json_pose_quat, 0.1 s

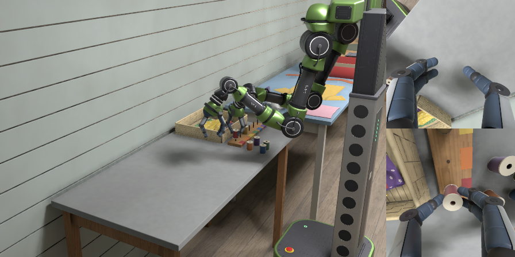R 500 122 72, 0 0 -100, -100 0 0, 23, tips 0 -19 145, 12 20 146, -12 22 147. L 447 465 183, 0 1 -100, 67 74 0, 45, tips 0 32 145, 12 -31 147, -12 -30 147. Base. Camera -466 2096 897, 50 -80 -35, -85 -53 -1
{"right": {"position": [0.500, 0.122, 0.072], "rotation": [0.000, 0.708, -0.706, -0.001], "gripper": 0.023, "thumb": [0.000, -0.019, 0.145], "index": [0.012, 0.020, 0.146], "middle": [-0.012, 0.022, 0.147]}, "left": {"position": [0.447, 0.465, 0.183], "rotation": [0.001, -0.358, -0.934, -0.003], "gripper": 0.045, "thumb": [0.000, 0.032, 0.145], "index": [0.012, -0.031, 0.147], "middle": [-0.012, -0.030, 0.147]}, "base": [0.000, 0.000, 0.000]}

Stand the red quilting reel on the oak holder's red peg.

{"right": {"position": [0.501, 0.122, 0.060], "rotation": [-0.001, 0.708, -0.707, -0.001], "gripper": 0.008, "thumb": [0.000, -0.008, 0.142], "index": [0.012, 0.012, 0.144], "middle": [-0.012, 0.013, 0.144]}, "left": {"index": [0.012, -0.031, 0.146]}}
